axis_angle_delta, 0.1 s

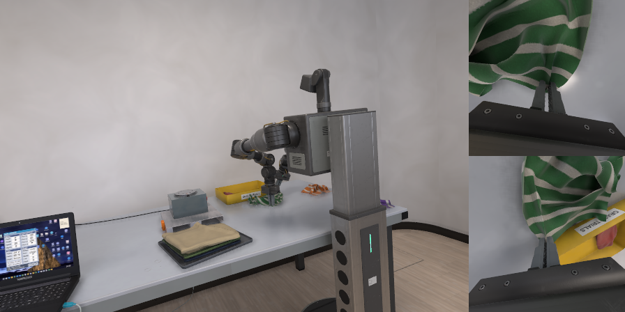R 641 -51 74, 36 27 -89, 10 94 32, 3. L 502 77 14, 0 0 -100, -86 -50 0, 8. Base. Camera -990 899 545, 92 -37 -12, -38 -92 -11

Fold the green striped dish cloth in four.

right position: -0.2 -0.1 0.3; rotation: -0.02 0.56 -0.83 1.8; gripper: 0.4
left position: -0.1 0.1 0.3; rotation: 0.00 0.02 -1.00 0.5; gripper: 0.6
base: 0.0 0.0 0.0
